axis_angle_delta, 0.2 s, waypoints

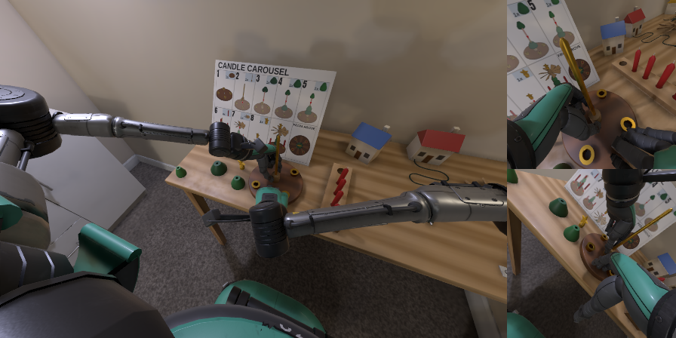R 331 106 30, 3 0 -100, 96 29 3, 96, tips 15 -12 123, 21 106 124, 4 106 125, -13 107 122, -28 104 102. L 463 120 48, -10 -39 -91, -97 25 0, 15, tips 15 -26 124, 15 -68 125, 6 -43 74, -10 -40 66, -21 -39 59. Base. Head 23 42. Camera 137 32 473, 58 29 -76, 38 -92 -6

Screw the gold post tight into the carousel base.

right position: -0.2 -0.2 -0.7; rotation: -0.28 0.96 -0.04 2.0; thumb: 0.0 0.0 0.0; index: 0.0 0.0 0.0; middle: -0.1 -0.9 0.2; ring: 0.0 0.0 0.0
left position: 0.0 -0.1 -0.1; rotation: 0.00 0.01 -1.00 2.0; gripper: 0.9; thumb: 0.0 -0.4 0.0; index: 0.0 0.4 0.0; middle: 0.0 0.0 0.0; ring: 0.0 0.0 0.0; little: 0.0 0.0 0.0
base: 0.0 0.0 0.0
